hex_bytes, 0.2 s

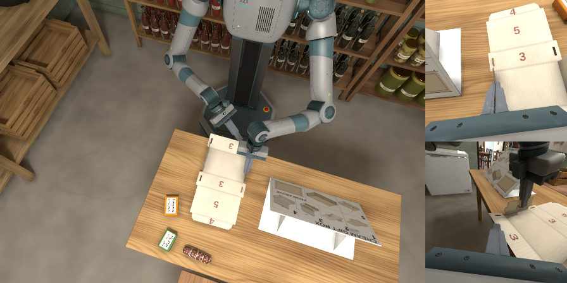R 158 1264 607, 60 54 -60, -71 0 -70, 0. L 183 1258 437, -8 95 -31, -97 1 26, 1. Base. Camera 1305, 2 91 42, 100 -2 0

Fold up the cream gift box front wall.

8BF8867E2800800800FFB800800800800800800FDB800800800
